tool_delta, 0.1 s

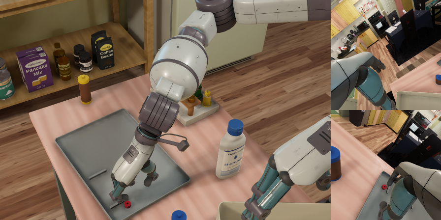R -65 963 708, 9 99 8, -80 12 -59, 33, tips 23 21 140, 23 94 140, 9 54 92. L 203 555 396, 0 100 0, 88 0 47, 119, tips 22 14 152, 30 -130 154, 6 -130 154. Base. Camera 1886, 1 68 73, 100 -2 0

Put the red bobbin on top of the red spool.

R500513499487501511489t501508493i502491495m500500500 L500500500 B500500500
